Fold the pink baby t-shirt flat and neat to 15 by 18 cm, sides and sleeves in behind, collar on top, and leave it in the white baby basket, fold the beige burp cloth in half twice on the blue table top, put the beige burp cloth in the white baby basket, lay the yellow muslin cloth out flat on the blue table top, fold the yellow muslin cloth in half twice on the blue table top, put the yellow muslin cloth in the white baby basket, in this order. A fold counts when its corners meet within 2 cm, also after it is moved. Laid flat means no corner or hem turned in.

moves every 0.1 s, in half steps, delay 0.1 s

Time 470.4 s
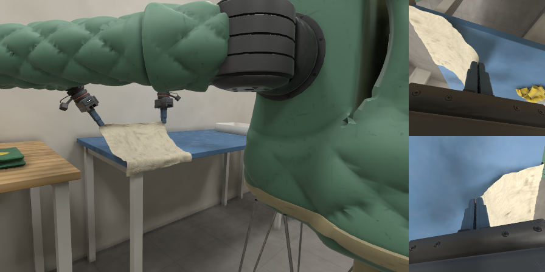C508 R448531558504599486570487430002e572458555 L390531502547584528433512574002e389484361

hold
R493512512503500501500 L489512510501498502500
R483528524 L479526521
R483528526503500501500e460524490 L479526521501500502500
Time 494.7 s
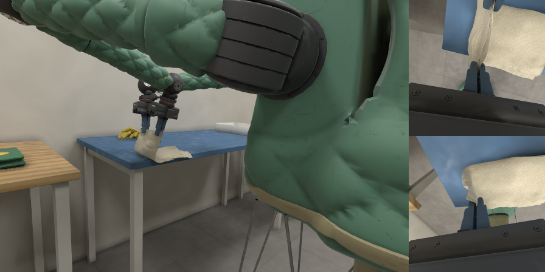C508 R440537506498595470569523568002e565467554 L457537488470595499570523568003e404442397

R536508534479500521500 L538508533478500524500
R535514532479500521500 L537514531479500521500
R534520530481500520500 L534522530481500520500
R534526530482500518500e561558513 L533526531484500518500
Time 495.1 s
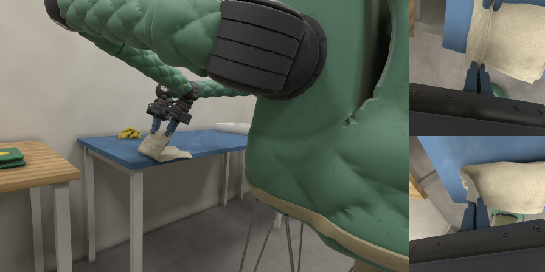C508 R449541515482586453563547562002e583479559 L466541497452586482563548561003e418441419

R531526527485500516500 L532526529487500515500
R531528527488502512500 L531526527488500512500
R531528527489500510500 L531526527491500509500
R531528527491500509500 L533528527493500508500e550530563
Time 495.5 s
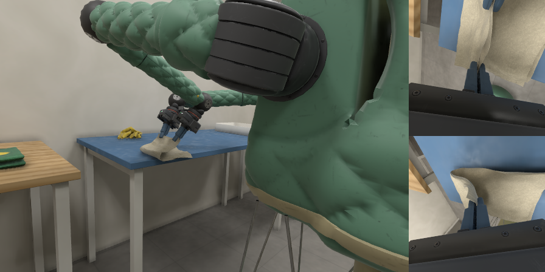C508 R456547521473579445558559557002e596488561 L473548504444579474558559557003e429445434

R530526526494500507500 L529528524494500507500
R526520523495500504500 L526522523496502506500
R522518518 L522516518
R518514514499500503500e506512499 L518512516498500501500
